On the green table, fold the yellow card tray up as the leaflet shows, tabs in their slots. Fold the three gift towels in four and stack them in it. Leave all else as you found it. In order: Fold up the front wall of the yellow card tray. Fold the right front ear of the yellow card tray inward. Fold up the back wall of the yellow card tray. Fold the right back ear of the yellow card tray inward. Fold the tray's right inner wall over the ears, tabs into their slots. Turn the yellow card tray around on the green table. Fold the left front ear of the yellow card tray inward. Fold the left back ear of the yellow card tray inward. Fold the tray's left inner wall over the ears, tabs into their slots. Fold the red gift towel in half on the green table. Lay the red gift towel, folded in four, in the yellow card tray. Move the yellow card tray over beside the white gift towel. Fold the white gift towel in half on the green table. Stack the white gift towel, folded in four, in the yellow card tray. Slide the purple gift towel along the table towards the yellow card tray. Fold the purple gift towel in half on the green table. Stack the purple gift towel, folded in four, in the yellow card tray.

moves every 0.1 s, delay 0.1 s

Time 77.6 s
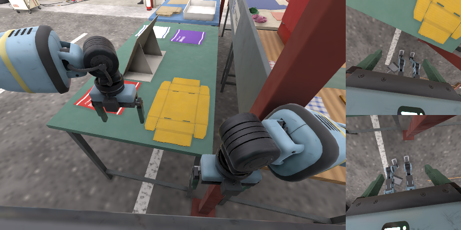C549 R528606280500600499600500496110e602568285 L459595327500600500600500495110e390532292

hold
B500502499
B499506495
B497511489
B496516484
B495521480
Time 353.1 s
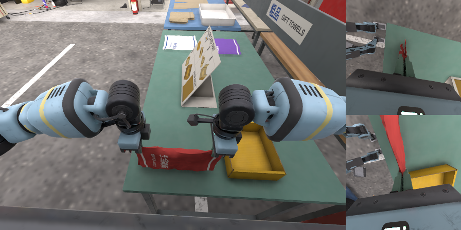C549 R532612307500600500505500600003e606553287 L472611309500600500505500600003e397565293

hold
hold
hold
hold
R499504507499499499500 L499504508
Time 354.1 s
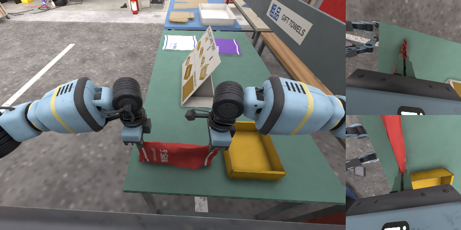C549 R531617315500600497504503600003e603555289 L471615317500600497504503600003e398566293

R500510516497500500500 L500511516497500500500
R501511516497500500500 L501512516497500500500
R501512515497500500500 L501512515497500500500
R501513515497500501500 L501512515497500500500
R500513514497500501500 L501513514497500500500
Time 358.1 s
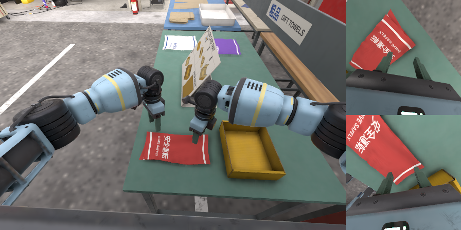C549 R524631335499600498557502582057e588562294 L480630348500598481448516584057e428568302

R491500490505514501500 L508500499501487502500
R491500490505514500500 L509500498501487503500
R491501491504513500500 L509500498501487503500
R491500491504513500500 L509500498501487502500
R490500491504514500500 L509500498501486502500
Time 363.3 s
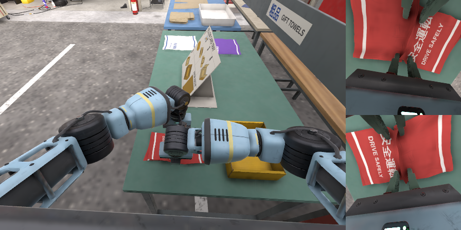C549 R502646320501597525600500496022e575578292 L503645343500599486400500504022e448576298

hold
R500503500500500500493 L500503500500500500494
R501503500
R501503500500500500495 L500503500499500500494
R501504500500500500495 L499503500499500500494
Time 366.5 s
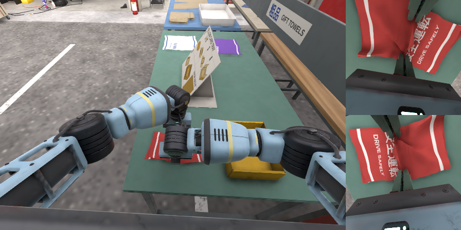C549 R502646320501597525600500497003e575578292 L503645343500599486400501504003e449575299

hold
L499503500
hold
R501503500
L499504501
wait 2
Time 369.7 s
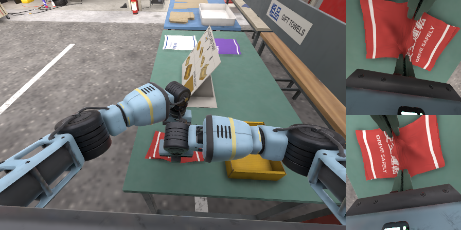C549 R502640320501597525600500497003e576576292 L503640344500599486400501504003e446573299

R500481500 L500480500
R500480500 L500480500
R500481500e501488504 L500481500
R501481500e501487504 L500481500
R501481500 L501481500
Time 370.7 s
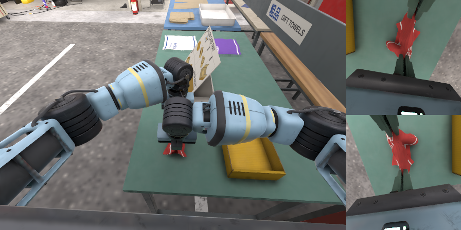C549 R502619320501597524600500496003e578566296 L503618344500599486400501504003e442564303

R500482500 L500482500
R500489500 L500489500
L500497500
R500501500
hold
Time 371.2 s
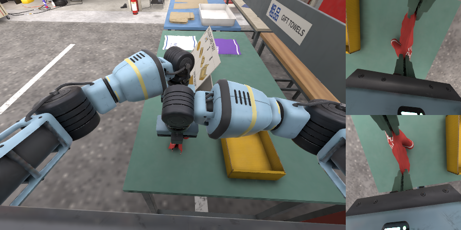C549 R502611320501597524600500496003e578563297 L503610344500599486400501504003e442560304

hold
hold
hold
hold
hold
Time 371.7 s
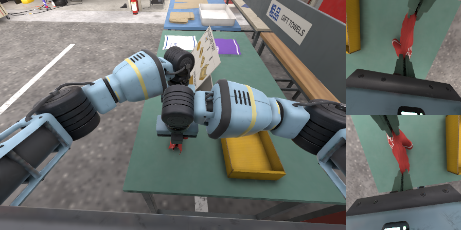C549 R502611320501597524600500496003e577563297 L503610344500599486400501504003e442560304

hold
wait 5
L500500500500500500522
hold
hold
hold
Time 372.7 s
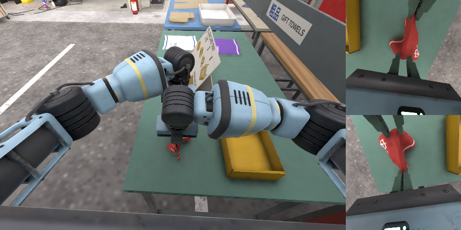C549 R502611320501597524600500496003e577563297 L503610344500599486400501504025e442560304

L500500500500500500515
hold
hold
hold
R501494499500501500500 L498496500500501500506
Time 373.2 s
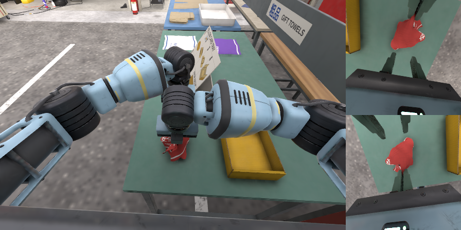C549 R502611320501597524600500496003e577563297 L503610344500599486400501504040e442560304

R505480498500503500500e504488502 L495486502501503501500
R507471498500505501500e505483503 L490478504502505501500
R507472499498509501500 L485480502503508500500
R506478499495512501500 L481487500504511499503
R504480500495513501500e499482503 L478489500504512499500
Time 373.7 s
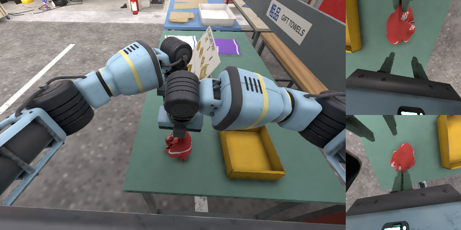C549 R504601320502597523599501488003e579557298 L499603345498599489401500512046e438557305

R504483500496513500500e500476503 L478491499504511499500
R505485500496513500500e501476502 L480493499505510499500
R505487499495512501500e503482501 L483494499505510498503
R505488500494511503500e505490500 L485494498505510497500
R504490501493510505500e507498499 L486494498505510496500
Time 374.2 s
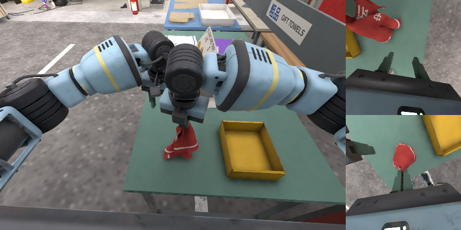C549 R507592320505599514593500464003e579547299 L488598345500600499405500532052e423556304

R503491501492509506500 L487495498506509496500
R503491501492509506500 L488495497506509496500
R503491502492509506500 L488495496506510496500
R503491503492508507500 L488495496505509495503
R503491503492508507500 L488495495505509495500
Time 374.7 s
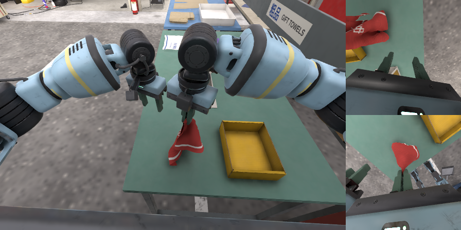C549 R509586320496600499585503447003e583547298 L481595343508599510413502550052e410557301

R503492504492509506500 L489495495506509496500
R503492504492509506500 L490496495506509496500
R502493504492509507500 L491497495506510496503
R502494504492509507500 L491497494506510496500
R502494505492509507500 L491497494506509496500
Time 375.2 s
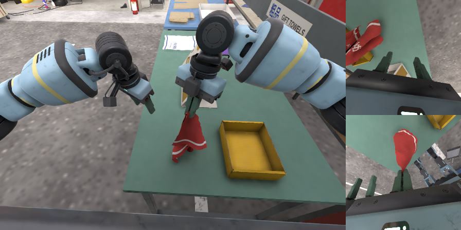C549 R510582322482597486575504433003e587549297 L475592340519596519424502564058e397558295

R503493504492509506500 L492497495505509495500
R503494503492508506500 L493498495505509495500
R503495504492508507500 L493499495506509496500
R502495503492509507500 L494499495506509495503
R502495503493509508500 L495498495504509493500
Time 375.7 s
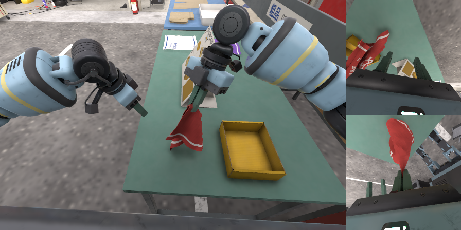C549 R512578324467591475562501422003e590552295 L470591337530592525436500577058e387560288

R502496503495508509500 L495499494503509493504
R502496503496508510500 L496499494503508492500
R502496502496508510500 L496499495503508492500
R502495502496508510500 L496499494503508492500
R502495503496508511500 L496499494503508492500
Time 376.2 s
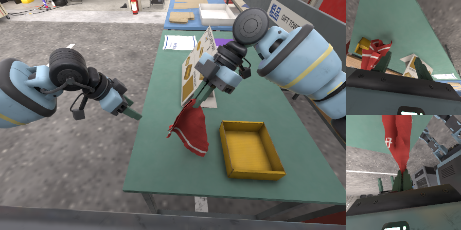C549 R513576326448581473548502412003e596557292 L468590334547585525450502586063e378562280

R502496503496508511500 L496499494503509492500
R502496503496508510500e513508491 L496499494503509492503
R502496503496507510500 L497498494503508492500
R503496503496507510500 L497498494503508492505
R503496503496508511500 L497499493503508492500
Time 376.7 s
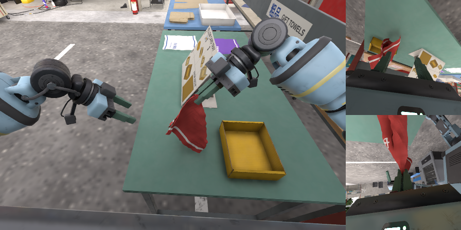C549 R514573327429567477534504406003e603562287 L466589331563575521465503594063e372564272

R503495503496508511500 L497499494503508492506
R503497502496508510500 L498499494503508492500
R502497502496508510500 L499498494503508492500
R503497503496508510500 L499498493504509492500
R503498502496507509500 L499499494503507493500
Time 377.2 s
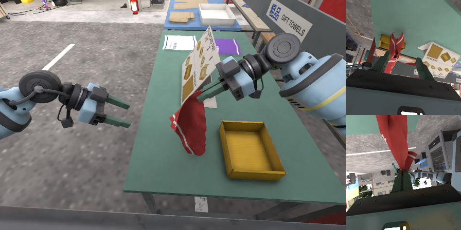C549 R515571329415550485519501402003e608569281 L465589327576563515480501598069e368566265

R502499501 L499500497501504496500
hold
L500500500500500500500
hold
hold
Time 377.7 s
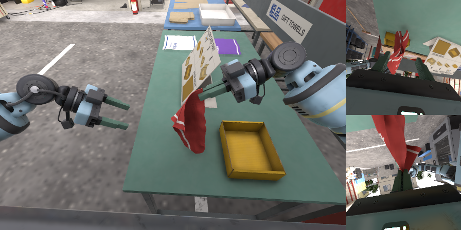C549 R516571330410543488512499401003e610572278 L464588325581558511487500599069e367568263

hold
hold
hold
hold
hold
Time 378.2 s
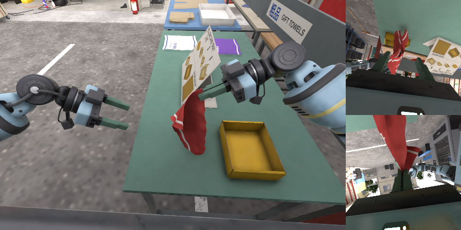C549 R516571330410543488512499401003e610572278 L464588325581558511487500599069e367567263

hold
hold
hold
hold
hold
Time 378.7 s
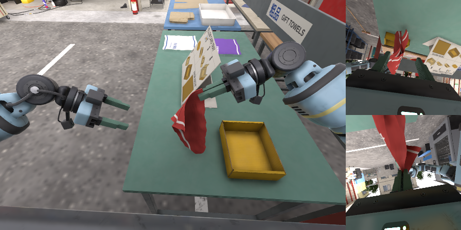C549 R516571330410543488512499401003e610572278 L464588325581558511487500599069e367567263

hold
hold
hold
hold
hold
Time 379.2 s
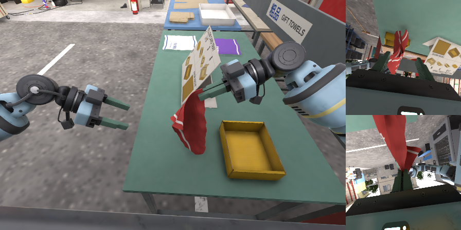C549 R516571330410543488512499401003e610572278 L464588325581558511487500599069e367567263

hold
hold
R500499504500504501500 L504499503502498500500
R500499508500509501500 L508498507503497501500
R501499509500510500500 L510497508504496501500
R502499509500510500500 L509497508504496501500
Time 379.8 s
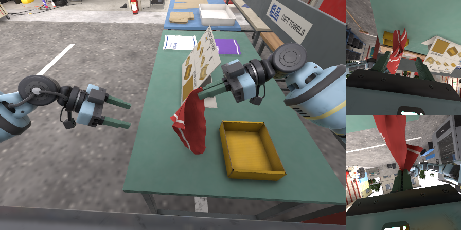C549 R516571331409542494506499400003e611572277 L466588327580558514485497599069e368568264

R501499509500510500500 L509497508504496501500
R501499508500510500500 L509498508504496500497
R501499508500510500500 L508498508504496500500
R501499509500510500500 L508497508504495501500
R501499509501510500500 L509497508504495501500
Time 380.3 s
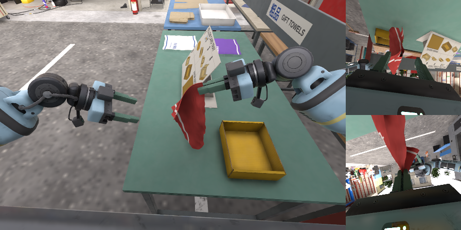C549 R517570336410542511487499401003e614571275 L471587331578557525477490597066e370568267

R502499508501510500500 L509497507504496500500
R502499509500510501500 L509497507504496500500
R502498509500510501500 L509497508504496501497
R502499509500510500500 L508497508504496501500
R502499508500510500500 L508497508504496501500
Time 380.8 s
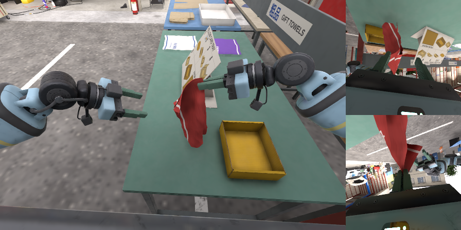C549 R518570341414542528469500405003e617570273 L476585336575556535469482593063e373570271

R502499508500510500500 L509497508504496500500
R502499508500510500500 L508497507504496500500
R501500507500508500500e498502500 L507498505503497501500
R500499505500506500500e492513500 L505499504502498501500
R496498503501504499500e477535502 L504499504502498500500
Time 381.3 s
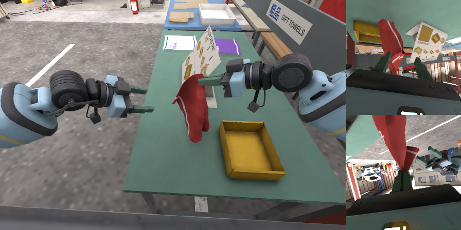C549 R519569345420542543453500412003e618569273 L480583340571554544463475590063e377571275

R500499504501504500500e462555500 L504499504502498500497
R505501507499508501500e458553497 L505498505502497500500
R506501509499510500500e456543497 L507497507503496501500
R504499509500510500500e454535498 L509497507504496501500
R503500509500511500500e457528498 L508498508504496500500
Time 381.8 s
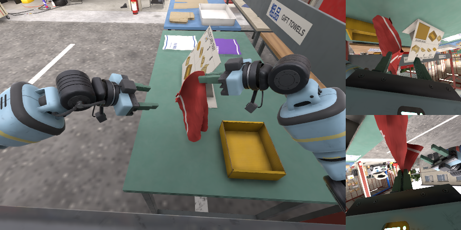C549 R519569348426542552443500418003e599592272 L483582342569552550459471586060e380573277

R503499508500511500500e460521499 L508497508504496500500
R502499508500510500500e463516499 L508497508504496501500
R502499508500510500500e466512499 L509496507504496501497
R503499508500510500500e469510499 L509496507504496501500
R503500508500510500500e470508499 L508498508504496501500
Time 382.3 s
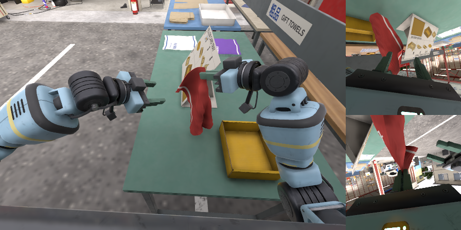C549 R521569353437542565428499431003e578604271 L488581347564549559453464581057e386576281

R503500508500510500500e471506498 L508497508504495500500
R503499507500510500500e473504498 L508496507504495500500
R503499507500510500500e474503498 L509497507504496501500
R503499508500511500500e474502499 L508498508504496501497
R503499508500510499500e476501498 L508496508504496500497
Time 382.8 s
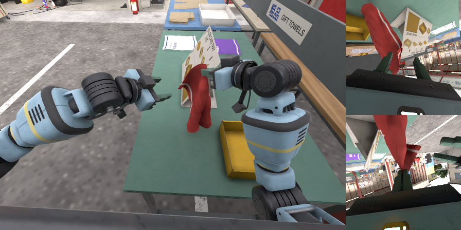C549 R523568357450542576416499445003e563607270 L492579351558545568447458574057e393579284

R502499505500507499500e484500498 L506498505503497500500
Re494500499
hold
hold
hold
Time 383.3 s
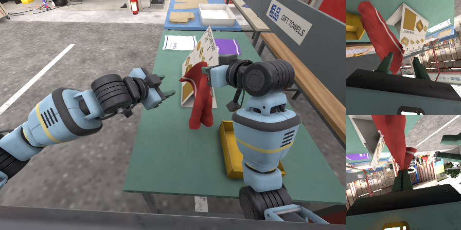C549 R523568359458542581411500454003e556607270 L495578353555542572444455569054e397581286

hold
hold
hold
hold
hold
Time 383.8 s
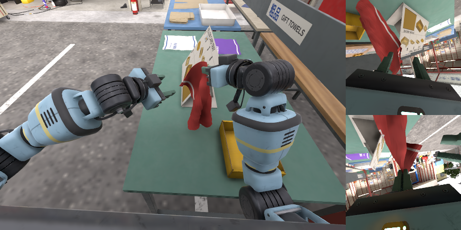C549 R523568359458542581411500454003e556607270 L494578353555542572444455569054e397581286

hold
hold
hold
hold
hold
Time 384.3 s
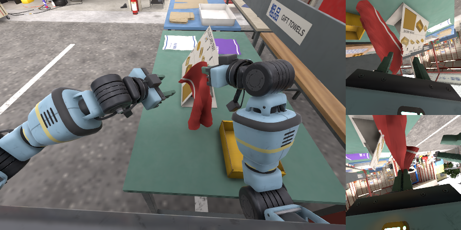C549 R523568359458542581411500454003e556607270 L494578353555542572444455569054e397581286

hold
hold
hold
hold
hold
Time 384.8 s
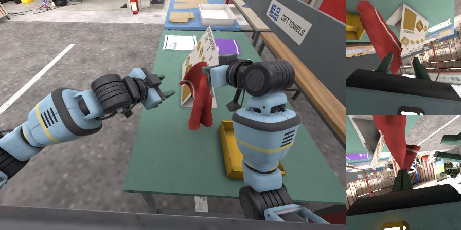C549 R523568359458542581411500454003e556607270 L494578353555542572444455569054e397581286

hold
hold
hold
hold
hold
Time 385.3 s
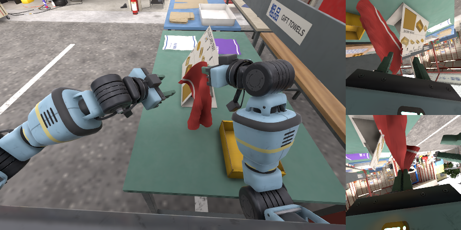C549 R523568359458542581411500454003e556607270 L494578353555542572444455569054e397581286

hold
hold
hold
hold
hold
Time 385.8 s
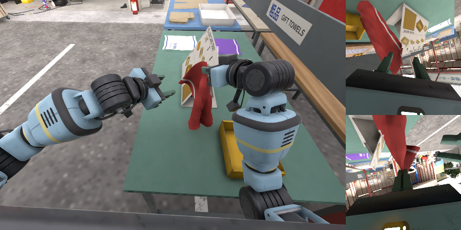C549 R523568359458542581411500454003e556607270 L494578353555542572444455569054e397581286

hold
hold
hold
hold
hold
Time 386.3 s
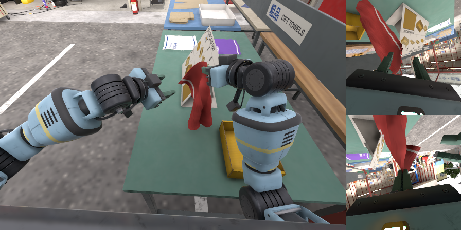C549 R523568359458542581411500454003e556607270 L494578353555542572444455569054e397581286

hold
hold
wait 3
L506503507500500500496
L513507514500500500492
L516508517e516499509
